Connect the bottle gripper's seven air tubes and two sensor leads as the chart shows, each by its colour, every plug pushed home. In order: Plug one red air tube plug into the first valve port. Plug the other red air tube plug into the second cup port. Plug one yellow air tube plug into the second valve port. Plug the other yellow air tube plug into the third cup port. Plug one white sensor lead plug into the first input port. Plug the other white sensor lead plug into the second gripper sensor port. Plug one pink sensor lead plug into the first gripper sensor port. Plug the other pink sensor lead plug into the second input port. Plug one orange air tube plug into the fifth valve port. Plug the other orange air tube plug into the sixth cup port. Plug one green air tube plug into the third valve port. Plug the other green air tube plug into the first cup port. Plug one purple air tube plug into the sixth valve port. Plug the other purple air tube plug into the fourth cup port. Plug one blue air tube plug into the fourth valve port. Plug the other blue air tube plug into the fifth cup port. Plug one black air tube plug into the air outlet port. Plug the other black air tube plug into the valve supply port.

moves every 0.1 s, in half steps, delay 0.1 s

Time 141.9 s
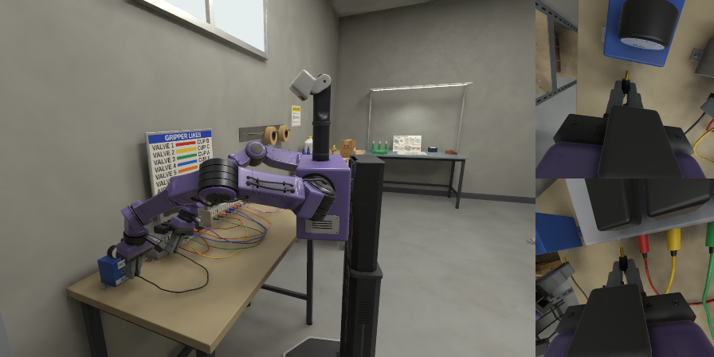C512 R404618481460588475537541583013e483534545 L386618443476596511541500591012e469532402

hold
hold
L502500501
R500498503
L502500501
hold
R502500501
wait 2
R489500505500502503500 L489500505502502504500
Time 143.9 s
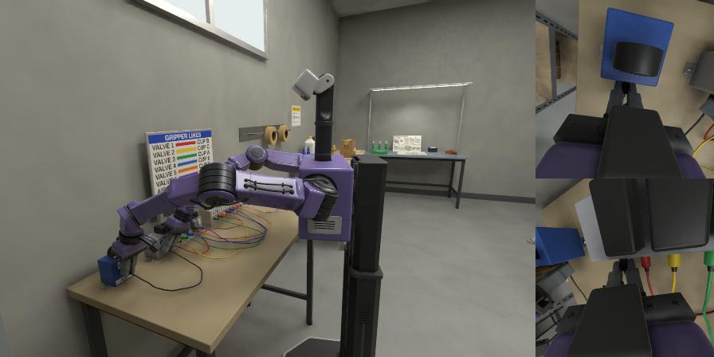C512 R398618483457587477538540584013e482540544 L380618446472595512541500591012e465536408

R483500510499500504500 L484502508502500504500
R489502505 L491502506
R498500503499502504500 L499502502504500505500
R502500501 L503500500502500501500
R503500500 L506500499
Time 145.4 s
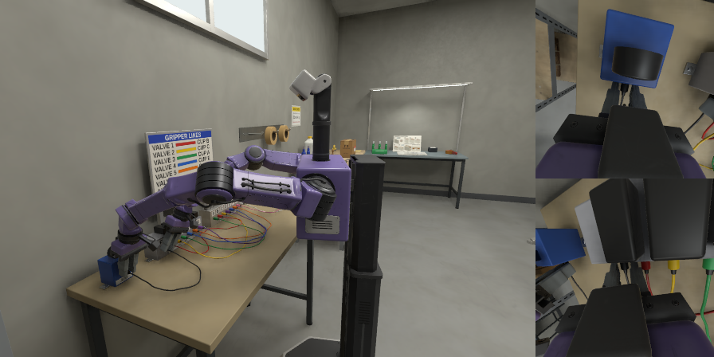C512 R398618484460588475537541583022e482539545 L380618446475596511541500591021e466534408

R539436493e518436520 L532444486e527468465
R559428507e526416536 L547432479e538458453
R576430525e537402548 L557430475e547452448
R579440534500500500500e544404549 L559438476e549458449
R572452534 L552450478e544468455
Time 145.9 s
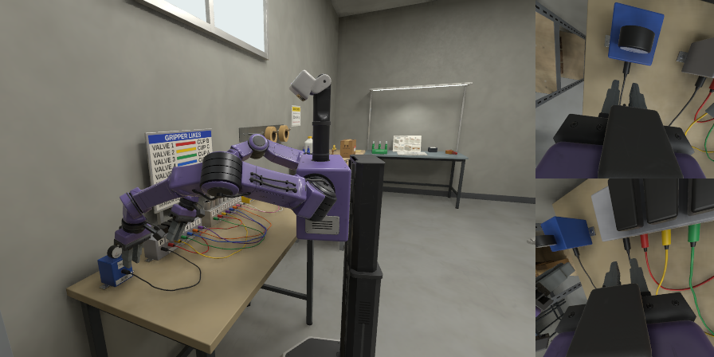C512 R405607483459588475537541583022e486524550 L386608443474596511541500591021e472527400

R551470524 L539466483e531480470
R528484513 L521484491500500497500e516492484
R509496504
hold
hold
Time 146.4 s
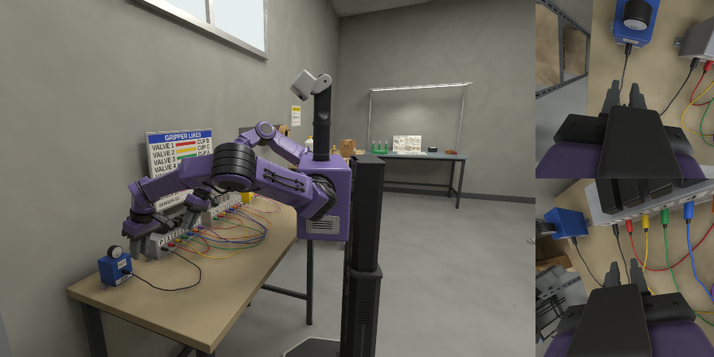C512 R417599489459588475537541583022e493513555 L395599439475596511541500591021e479522393

hold
hold
hold
hold
hold
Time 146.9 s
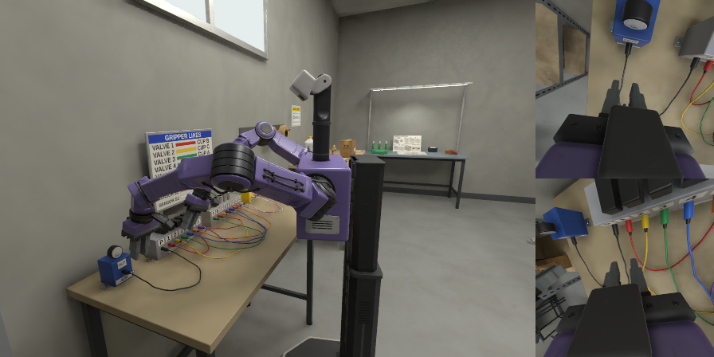C512 R417599489459588475537541583022e493513555 L395599439475596511541500591021e479522393

hold
hold
hold
hold
hold
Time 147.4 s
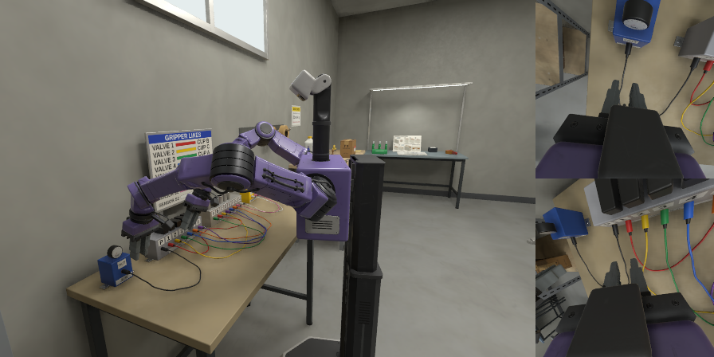C512 R417599489459588475537541583022e493513555 L395599439475596511541500591021e479522393

hold
hold
hold
hold
hold
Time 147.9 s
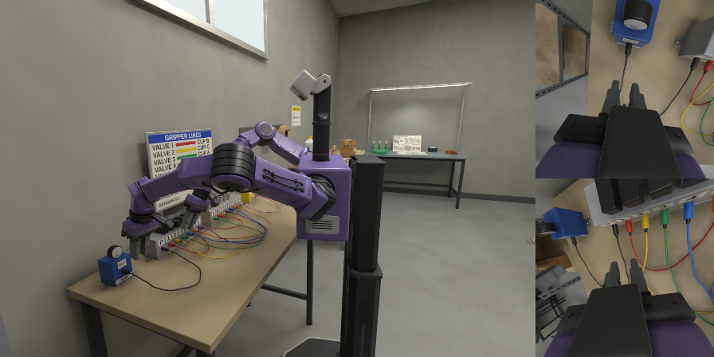C512 R417599489459588475537541583022e493513555 L395599439475596511541500591021e479522393

done
